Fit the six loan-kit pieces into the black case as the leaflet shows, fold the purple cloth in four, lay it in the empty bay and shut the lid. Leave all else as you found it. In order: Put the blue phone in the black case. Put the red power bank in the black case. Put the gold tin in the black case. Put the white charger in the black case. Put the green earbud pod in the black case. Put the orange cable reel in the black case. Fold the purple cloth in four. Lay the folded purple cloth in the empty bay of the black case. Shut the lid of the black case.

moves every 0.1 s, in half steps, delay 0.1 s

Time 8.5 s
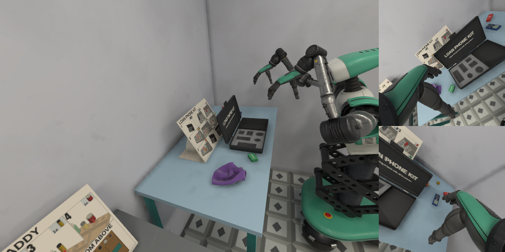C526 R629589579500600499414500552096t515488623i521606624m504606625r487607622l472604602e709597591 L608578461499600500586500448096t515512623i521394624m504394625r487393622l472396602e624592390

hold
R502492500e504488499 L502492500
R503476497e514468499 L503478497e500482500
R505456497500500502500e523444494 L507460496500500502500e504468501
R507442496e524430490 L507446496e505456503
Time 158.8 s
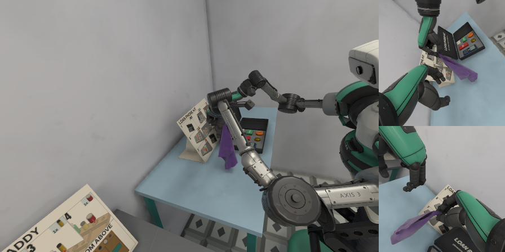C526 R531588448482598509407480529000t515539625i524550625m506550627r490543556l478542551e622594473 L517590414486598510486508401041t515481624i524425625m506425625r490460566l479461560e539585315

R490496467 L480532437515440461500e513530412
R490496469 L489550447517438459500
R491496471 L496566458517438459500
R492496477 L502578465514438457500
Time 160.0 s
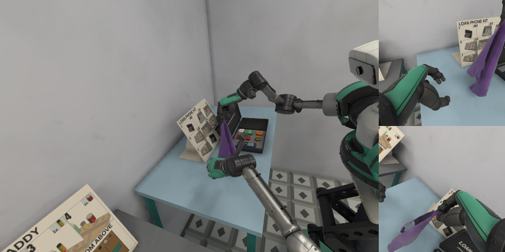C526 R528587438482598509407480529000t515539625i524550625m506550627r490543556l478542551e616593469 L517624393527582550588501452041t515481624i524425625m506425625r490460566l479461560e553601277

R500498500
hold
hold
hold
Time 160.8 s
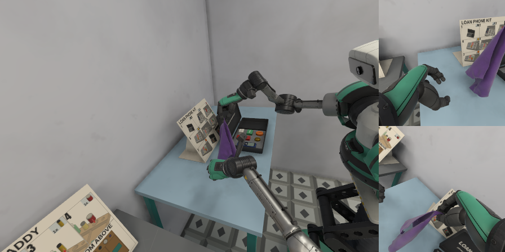C526 R528587438482598510407480529000t515539625i524550625m506550627r490543556l478542551e616593469 L517625393526582551589500454041t515481624i524425625m506425625r490460566l479461560e554601277

hold
hold
hold
hold
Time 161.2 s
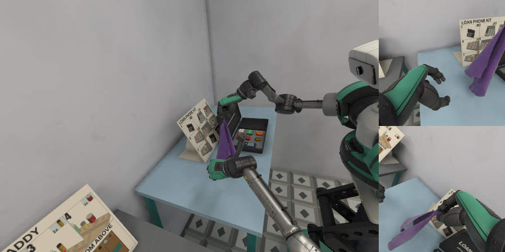C526 R528587438482598509407480529000t515539625i524550625m506550627r490543556l478542551e616593469 L517625393526582551589500454041t515481624i524425625m506425625r490460566l479461560e554601277

hold
hold
hold
hold
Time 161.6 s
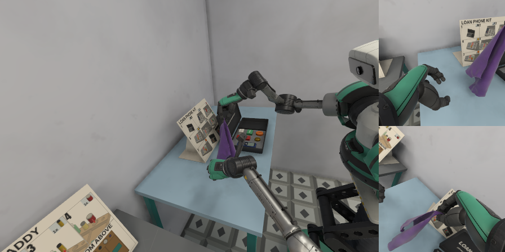C526 R528587438482598509407480529000t515539625i524550625m506550627r490543556l478542551e616593469 L517625393526582551589500454041t515481624i524425625m506425625r490460566l479461560e554601277

R500498500497514503500 L504498501506490499500
R498498500495530503500 L507496504512480497500
R498496500493544504500 L512496507517468496500
R498496500493548504500e474484480 L515496511519460495500
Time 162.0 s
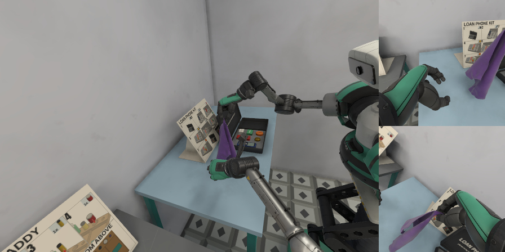C526 R528587438481598509410479538000t515539625i524550625m506550627r490543556l478542551e615593468 L518624393524580555592501460041t515481624i524425625m506425625r490460566l479461560e554601276

R498496500491550504500 L517496510521456495500
R500494500491550506500 L517494512524456496500
R498496500491552506500e471482472 L515496511522462497500
R498496499491550504500e483446488 L511498510516472496500e503522514
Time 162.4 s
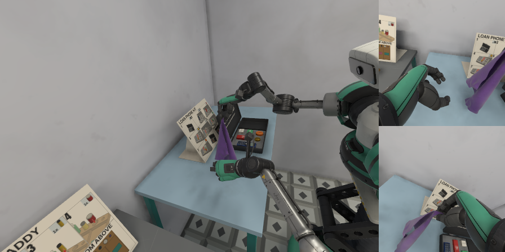C526 R528586438481598509429480568000t515540625i524550625m506549626r490543556l478542551e609590463 L520623396508570571599501488041t515481624i524425625m506425625r490460566l479461560e556606276

R498498499490550502500e494408499 L505498505508484498500
R499496502493550504500e502392501
R501496504493546504500e502404493
R499494504493540504500e501424485
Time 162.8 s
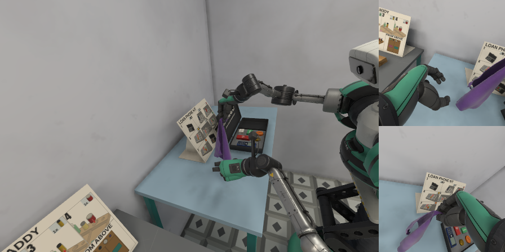C526 R527586438482598510458483589000t515540625i524550625m506549626r490543556l478542551e607575461 L521622398499564577600500501041t515481624i524425625m506425625r490460566l479461560e557609278

R499496502494524501500
R500498500
hold
hold
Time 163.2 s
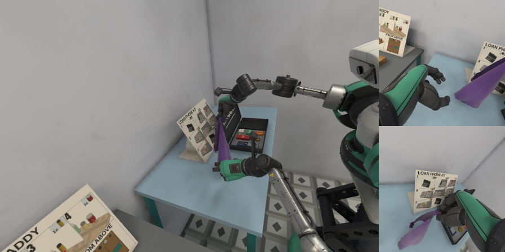C526 R527585439482598510476486596000t515540625i524550625m506549626r490543556l478542551e607566459 L521622397499564576600500501041t515481624i524425625m506425625r490460566l479461560e557609278

hold
hold
hold
hold
